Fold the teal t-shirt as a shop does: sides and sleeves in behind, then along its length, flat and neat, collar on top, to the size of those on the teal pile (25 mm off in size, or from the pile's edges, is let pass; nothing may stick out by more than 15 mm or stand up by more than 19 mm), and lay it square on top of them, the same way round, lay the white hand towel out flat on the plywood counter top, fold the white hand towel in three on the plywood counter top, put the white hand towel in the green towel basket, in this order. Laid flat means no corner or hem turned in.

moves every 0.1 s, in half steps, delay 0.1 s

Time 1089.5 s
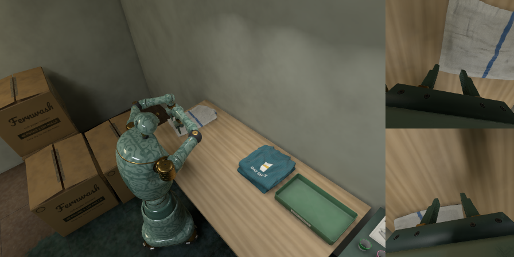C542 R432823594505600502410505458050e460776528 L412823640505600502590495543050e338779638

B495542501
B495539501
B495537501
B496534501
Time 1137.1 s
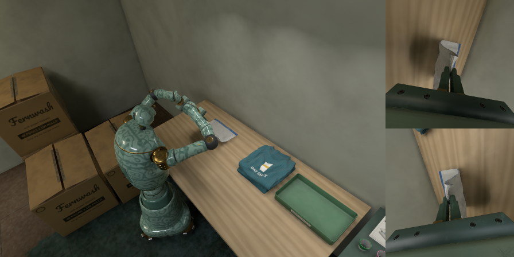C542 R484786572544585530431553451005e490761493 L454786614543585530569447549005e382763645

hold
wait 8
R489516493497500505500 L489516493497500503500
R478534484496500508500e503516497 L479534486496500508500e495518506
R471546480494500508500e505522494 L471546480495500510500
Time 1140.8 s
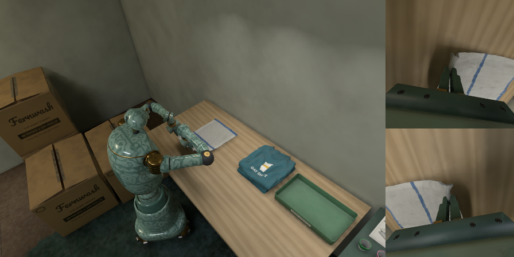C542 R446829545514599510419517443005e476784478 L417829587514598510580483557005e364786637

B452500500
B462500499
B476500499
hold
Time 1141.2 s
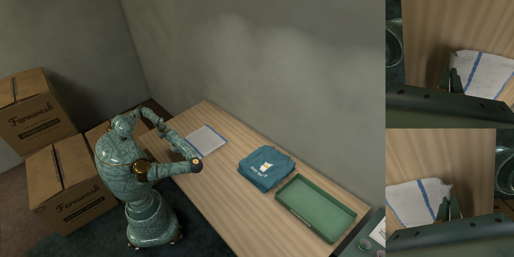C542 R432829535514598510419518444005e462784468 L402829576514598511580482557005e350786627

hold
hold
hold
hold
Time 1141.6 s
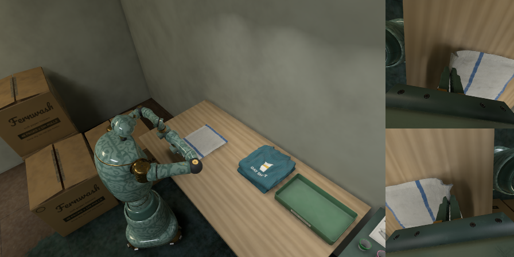C542 R432829535514599510419517444005e462784468 L403829577514598510581483557005e350786627

hold
hold
hold
hold
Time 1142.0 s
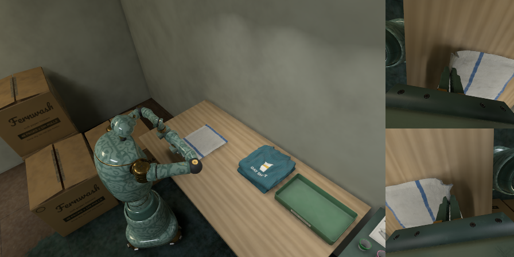C542 R432829535514599510419517444005e462784468 L403829577514598510580483557005e350786627

R495512497499500503500 L495512497499500503500
R492526496495500506500 L492528496495500506500
R490536495494500508500 L488538495492500509500
R489540493493500511500 L486540494493500511500
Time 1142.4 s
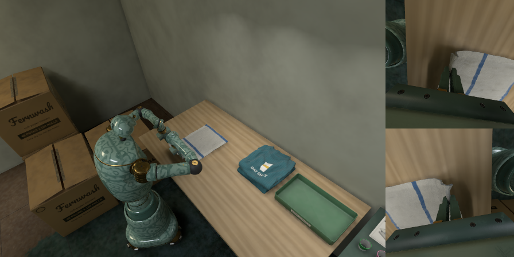C542 R431834534510599507419513443005e461787468 L402835576510599507581488557005e349789627

R489546491491500513500 L485544492491500511500
R489548491491500513500 L487546491491500513500
R487546491491498513500 L487546493490500514500
R487544491490498514500 L487546493490500514500
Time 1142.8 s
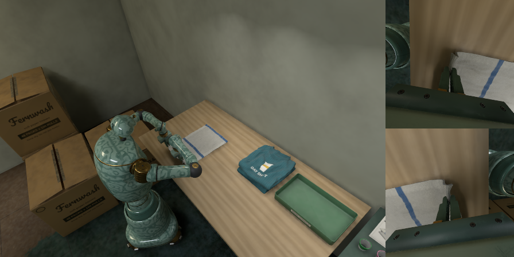C542 R429845533501600500418501442005e460794468 L399845575500600500582500558005e348796625

R489542493490500516500 L487542493490500514500e493534492
R490538495490500516500 L489538493490500516500e496532489
R490532495490500514500 L492534494490500514500e499524490
R492528494491500511500 L492528494491500511500e500518494
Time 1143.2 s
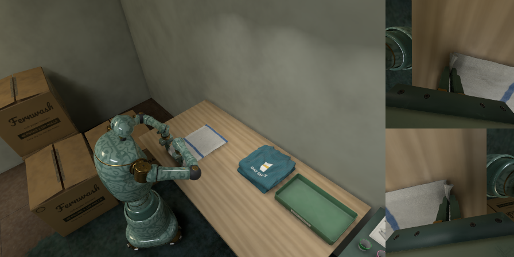C542 R427854531489599492419487443005e458800468 L397854574489599492581513557005e347803623

R494524495493500511500 L492522496493500511500e502514493
R497516497495500510500 L494518495494500508500
R497510497 L497514499497500505500
hold
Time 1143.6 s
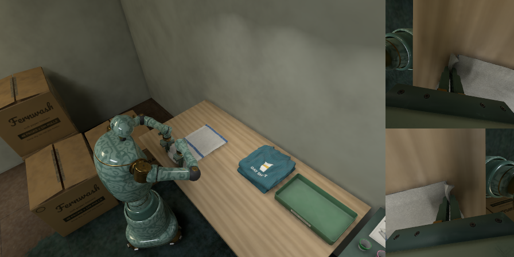C542 R426857531483598489420479443005e457802469 L396858573483598488580521556005e347805622

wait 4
L502498499
hold
L502500499
hold
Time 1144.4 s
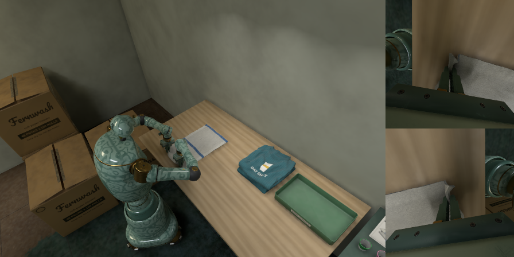C542 R426857531483598489420479443005e457802469 L396858573483598488580521556005e347805622

hold
R498502494496502501500 L497492499499500503500
R496498493 L492486496497500503500
R496494493496500501500 L492484496497500503500
R493492492497500503500 L492484496497500505500
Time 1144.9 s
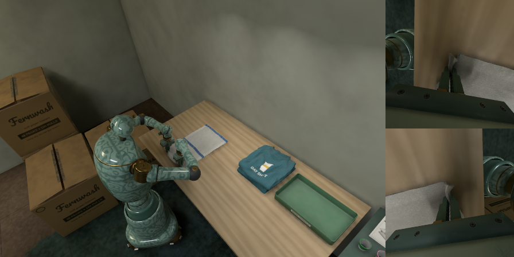C542 R425856530482597487420477444005e458801469 L395856572482597487580523556005e347804623

R491498492495500506500 L490494495495500506500
R489506491494500506500 L489506491496500508500
R487510491494500506500 L489512491496500508500
R489510493496500508500e494516500 L489510493494500508500
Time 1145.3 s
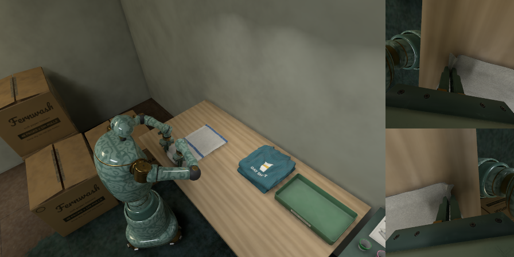C542 R423857528478596483421472445005e457801469 L393856571477596484579528555005e348804623

R494506495497500505500 L492506494
R497502497
hold
hold
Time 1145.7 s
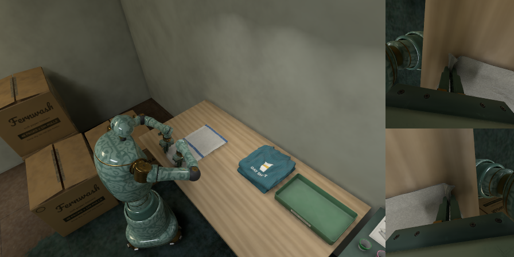C542 R422858528475595481422469446005e457803469 L392857570475595482578531555005e348804622

R498498501500500500517 L500500500500500500517
R499496503 L499498498
R499496503501500502500
R496496501503500501500 L497498499501500497500
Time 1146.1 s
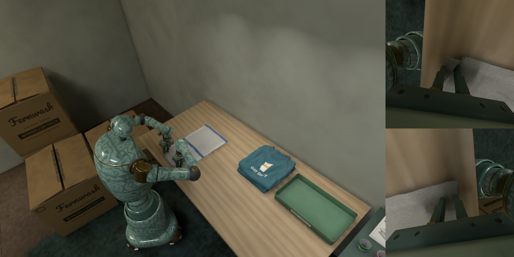C542 R422857528475595482422469445022e457803469 L392857570475595482578531555022e348804622

R490496495505500496500 L490500495505500494500
R484498488507500489500 L484500488506500492500
R481498485507500489500 L481500485507500489500
R479500486507500489500 L479498486509500489500
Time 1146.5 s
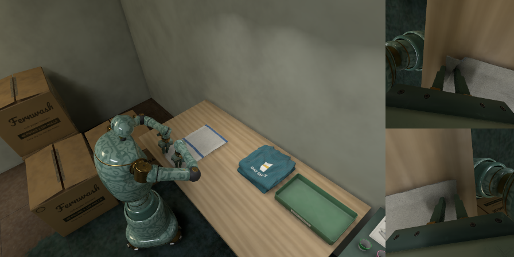C542 R419857527479597486421475444022e457803467 L390857568479597485579525556022e346804623

R479500486507500489500 L478498484507500489500
R478500484509500489500 L478500484507500487500
R478502484509500489500 L478502484507500489500
R479500486507500489500 L479498486507500489500
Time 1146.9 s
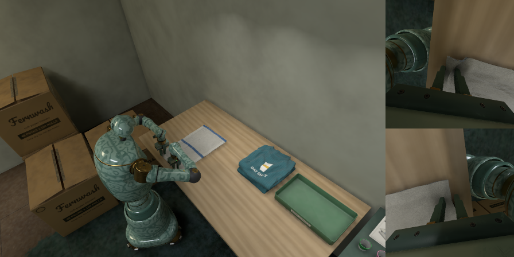C542 R415857523488599492419485443022e457804465 L385857565488599491581515557022e344805624

R489484491507500489500 L489484493507500489500
R499466498507500489500 L497468499507500489500
R503460501507500489500 L503460501507500489500e512476505
R503458503507500489500 L505458503508500491500e512474505
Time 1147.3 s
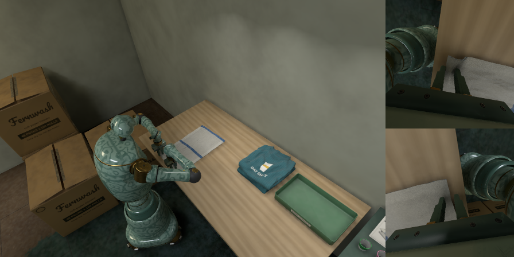C542 R413852522496600498418495443022e459799466 L383852564497600497582504558022e345802625

R509456508504500492500 L511456507506500492500
R516456512503498495500 L516456512505500494500
R521456514503500497500 L521456514503500497500
R524454516503500497500e508468504 L524454516501500497500
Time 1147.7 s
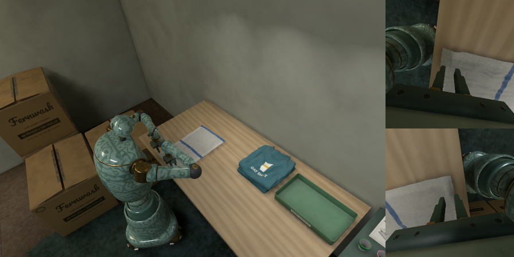C542 R416843524501600501418502442022e460791467 L386843566502600501582498558022e347793626

R521454514501500496500e506470506 L521454514503500497500
R519458513501500496500 L519458513503500497500
R511474509 L511474509
hold
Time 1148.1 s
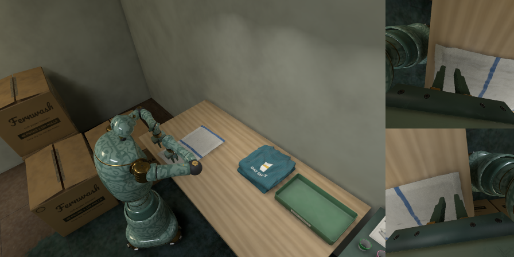C542 R420834527504600503418505442022e461785468 L391833569504600503582495558022e349787627

hold
hold
hold
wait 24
R494514494500498500528 L489514493500498500528
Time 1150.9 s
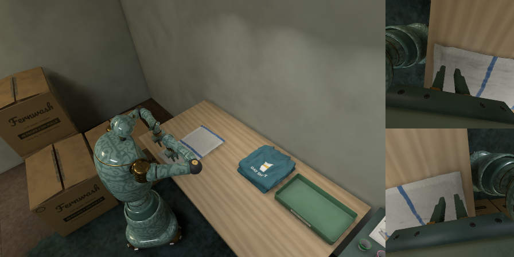C542 R420833527504600503418505442022e461785468 L391833569504600503582495558022e349787627

R490530486 L479530488
R486540481502498499500 L475538487500498500500
R483546480502498499500 L474542485500498500500
R484550482500496500500 L476548484500496500500e491546492
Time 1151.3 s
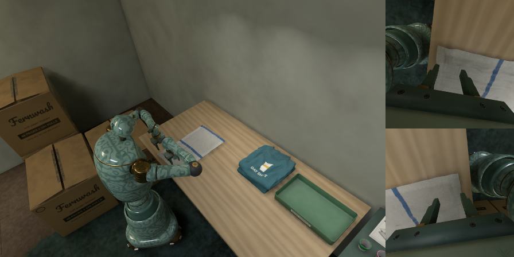C542 R418840524504600504419506441050e460792466 L387840567504600503581495559050e347792627

R487550485 L479548486
R488548489500498500500 L482548489500498500500
R491544492 L489544493
R494540495500498500500 L492540496
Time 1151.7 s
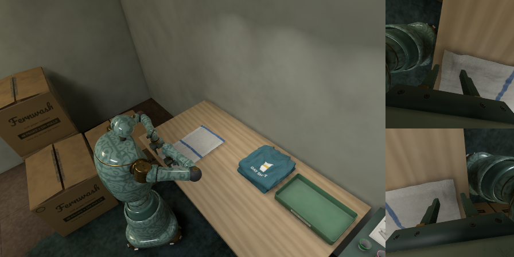C542 R416852522504600503421505440050e458801463 L383851564504600503579495561050e345802625

R497534497e488534487 L495534497
R497528499 L497528499
R499520498 L499520498
R500510500 L500512500
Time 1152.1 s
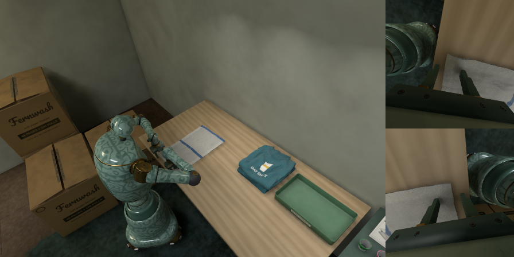C542 R415859521504600503421505439050e456807461 L382858564504600503579495561050e342807624

hold
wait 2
R500502500
hold
L499502498
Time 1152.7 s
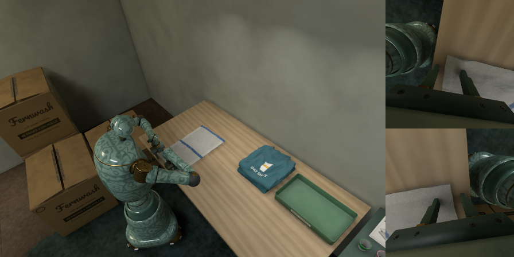C542 R415860521504600503421505439050e456807461 L382859564504600503579495561050e342807623

hold
L500500500
hold
hold
L500502500
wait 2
R498502501500500500497 L500502500500500500497
hold
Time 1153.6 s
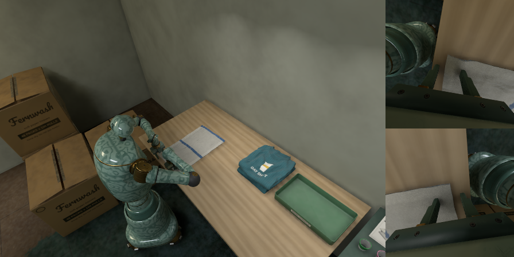C542 R415860521504600503421506439050e456807461 L382859564504600503579495561050e342807623

R499502498501500502497 L497502499500500500497
hold
R497502499498500501497 L497502499500500500497
hold
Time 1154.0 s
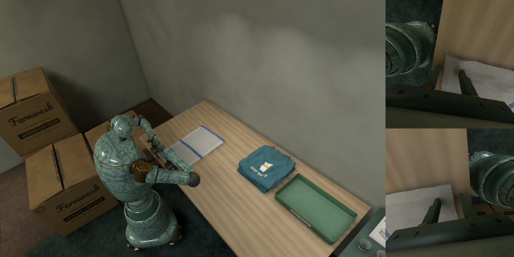C542 R415860521504600504421506439042e456807461 L382859564505600504579494561042e342807623

R497502499500500500497 L497502499499500503497
hold
R497502499499500503497 L499502498500500500497
hold
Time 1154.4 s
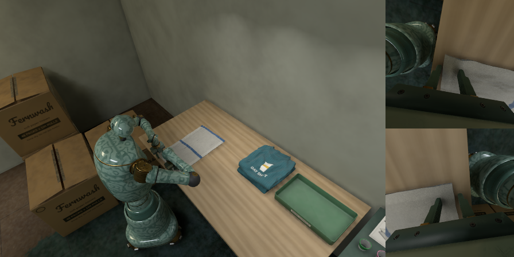C542 R415860521505600504421506439036e456807461 L382859564505600504579494561036e342807623

R497502499500500500497 L497502499498500501497
R497502499500500500500
R497502499499500503497 L497502499499500503497
hold
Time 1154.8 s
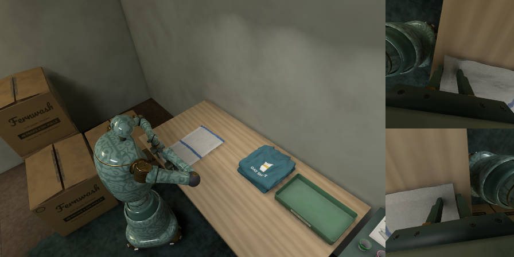C542 R415860521505600504421506439031e456807461 L382859564505600503579494561031e342807623

R499502498500500500497 L497502499500500500497
L497502499500500500500
R497502497498500501497 L497502499501500502497
hold
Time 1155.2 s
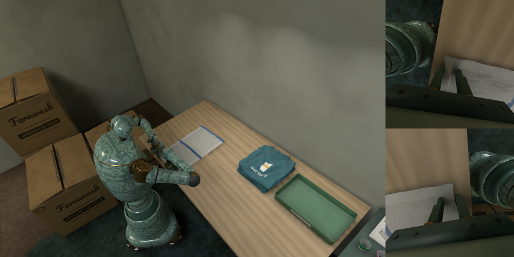C542 R415860521505600504421506439026e456807461 L382859564505600504579494561026e342807623

R497502499499500503497 L499502498498500501497
hold
R499502498500500500497 L497502499500500500497
hold
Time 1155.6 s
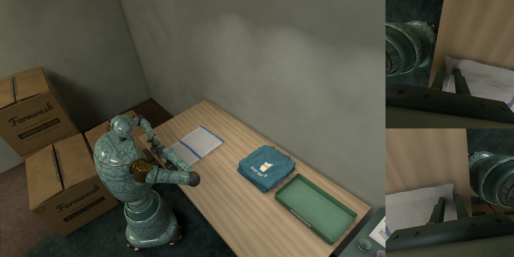C542 R415860521504600504421506439022e456807461 L382859564505600503579494561021e342807623

R497502499500500500497 L497502499499500503497
hold
R497502499498500501497 L497504499500500500497
hold
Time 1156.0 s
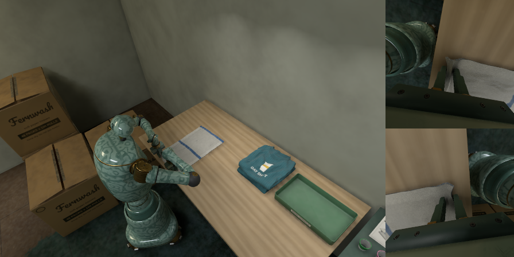C542 R415860521505600504421506439018e456807461 L382859564504600503579494561016e342807623

R497502499499500503497 L497502499500500500497
hold
R499502498500500500497 L497504499499500503497
hold
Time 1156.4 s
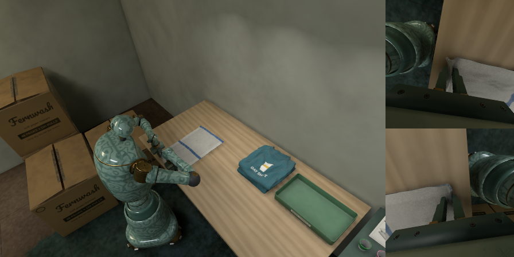C542 R415860521504600504421505439013e456807461 L382859564505600504579494561011e342807623

R497504499500500500497 L497502499499500503497
hold
R497502497498500501497 L499504498500500500497
hold
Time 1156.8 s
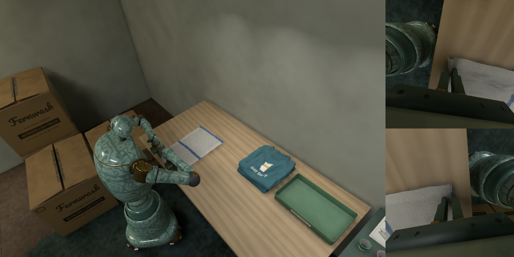C542 R415860521505600504421506439008e456807462 L382859564504600503579495561005e342807623

hold
hold
R499504498501500502497
R499504498501500502506 L497504499500502500506
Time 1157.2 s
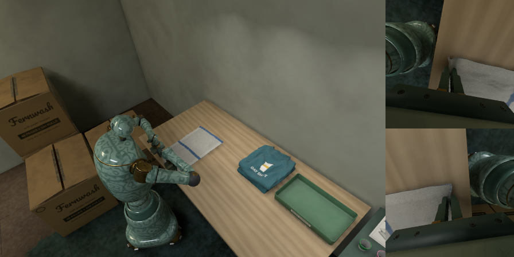C542 R415860521504600504421506439006e456807461 L382859564505600504579494561005e342807623

R499504498498500501506
hold
hold
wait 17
R499494498500500500504 L498492501499500503504
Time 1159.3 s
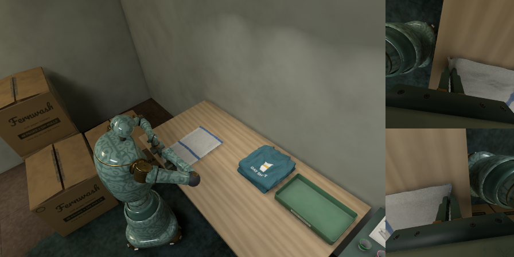C542 R415860521504600504421506439006e456807461 L382859564505600504579494561005e342807623

R499482498 L498482501
R502474499499500503504 L500474500e506486505
R502470499 L503468501498500501500
R502468499 L503466501499500503500
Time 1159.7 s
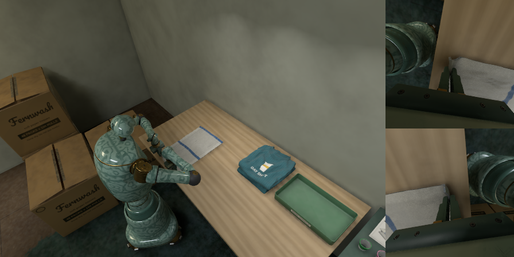C542 R415855521503600503421505439005e457803462 L382855564504600503579495561005e343804625

R503466501 L501466504
R503464501498500501500 L501464504499498503500
R503462501 L503460503
R504458501 L503458503
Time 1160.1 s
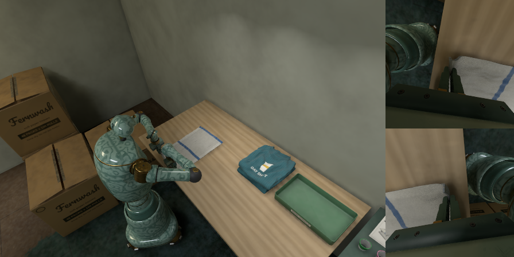C542 R416848521503600503421504439005e460796464 L383847565503600502579497561005e346797626

R505456503 L503458503
R505456503498500501500e507468508 L506456505
R506456505 L506456505
R508462506 L508462506
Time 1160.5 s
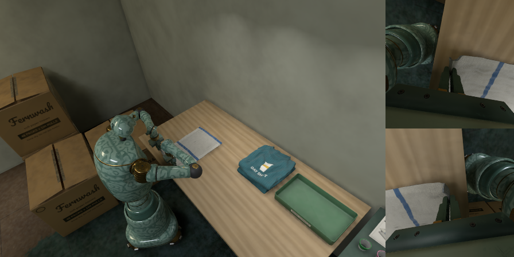C542 R417838522503600502421503439005e461788466 L384838565503600502579497561005e348788627

R513468509 L511468509e503480501
R524478516503500497500 L522476518501500497500
R535484527505500494500 L534486529505500494500
R549490537506500492500 L548490540508500493500
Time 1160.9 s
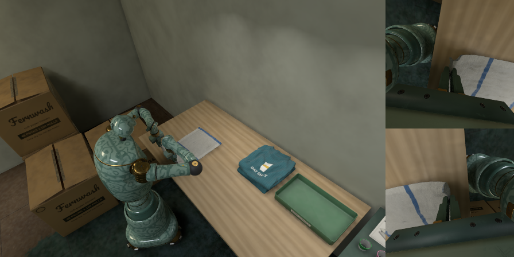C542 R421832525504600504421505439005e462784466 L388831568504600502579496561005e348785628

R558492545506500492500 L558492547508500491500
R560496546506500492500e499514509 L560496546506500492500e499512498
R558498545508500491500e497520509 L558500545506500492500e501518497
R550508539507500489500 L550508541508500491500e503520495
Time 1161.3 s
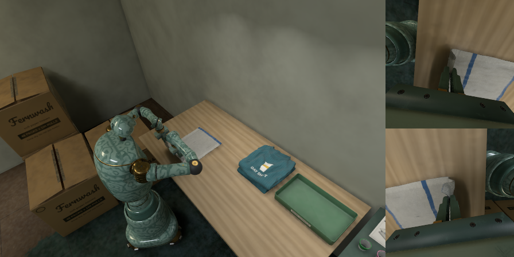C542 R434831535509599507421512440005e461786468 L400830578509599507579489561005e348786628

R546518534507500489500 L544516534509500489500e501526496
R541526531507500489500 L539526532507500489500e500532494
R539532530508500491500 L539532530508500491500e498538492
R534536527508500491500 L534536527508500491500
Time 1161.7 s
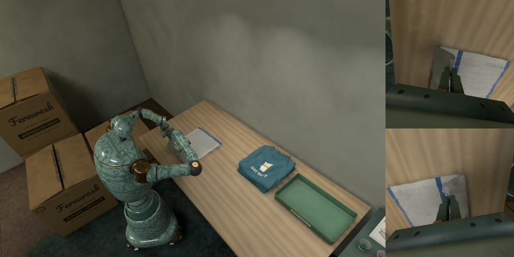C542 R444835543516598512422520440005e460793469 L410834586515598511578481560005e348793626

R530538522506500492500 L528538523506500492500
R527536519506500492500 L525536521504500492500
R522530518505500494500 L522532518505500494500
R514518510 L513520509
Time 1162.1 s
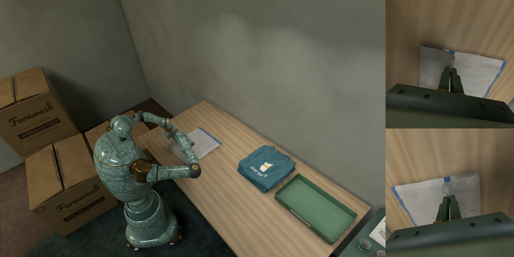C542 R450842548520597516423526441005e458799470 L417842591520597515577475559005e348800624

L503506503
hold
R497500499
hold
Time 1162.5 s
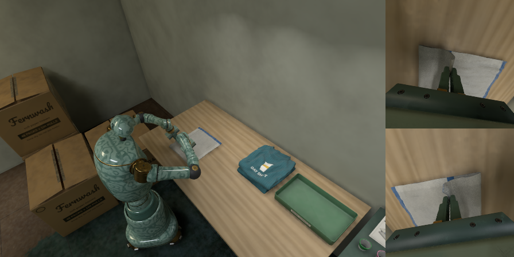C542 R451844549521596516424527441005e458800470 L418843592521597516576474559005e348800624

R500500500 L500500500
R507502502495500504500 L506502505497500505500
R513504507491500511500 L513504507493500511500
R516506512488500516500 L518506509488500514500
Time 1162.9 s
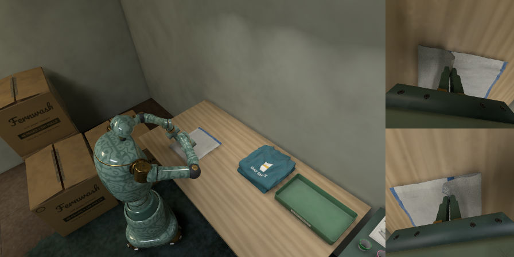C542 R453845549517598513423521440005e458799472 L419844593517598513577479560005e349800623

R519510513487500519500 L518508511484500517500
R519512513483500520500 L519512515484500522500
R519514513482500522500 L521514514484500522500
R521516512482500524500 L521516512484500522500
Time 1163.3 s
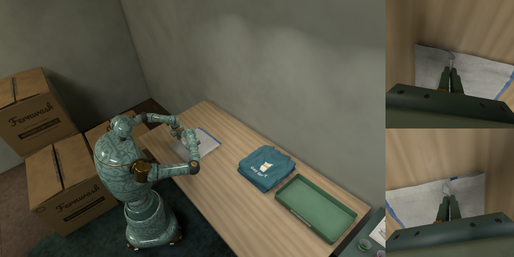C542 R457848552501600500421501439005e456798480 L424847596501600501579499561005e356799620

R519518513482500524500 L519518513482500524500
R518518511484500522500 L516518512482500524500
R516520510483500520500 L514520510484500522500
R513520509485500519500 L511520509485500519500
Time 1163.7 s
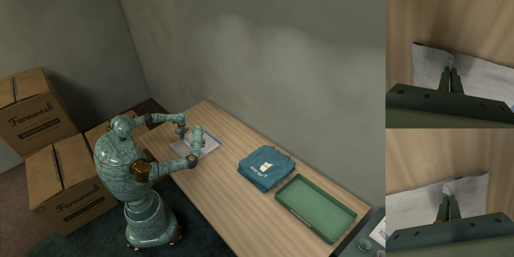C542 R461852555483598487423478440004e452797493 L428851598483598487578522559005e366798613

R511520507486500517500 L509520510488498516500
R510518505488500514500 L509518508490498514500
R508514504490500509500 L506514505491500513500
R502508499495500504500
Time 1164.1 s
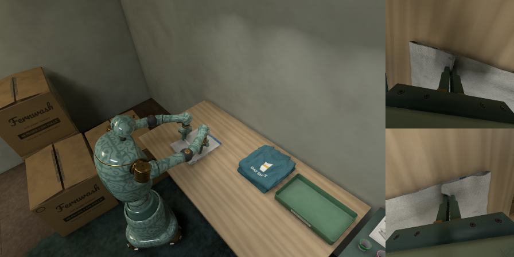C542 R463856557471593478426464443004e443795506 L430856600471593478574536557005e374797603

R501502497498500501500
L498498501
hold
hold
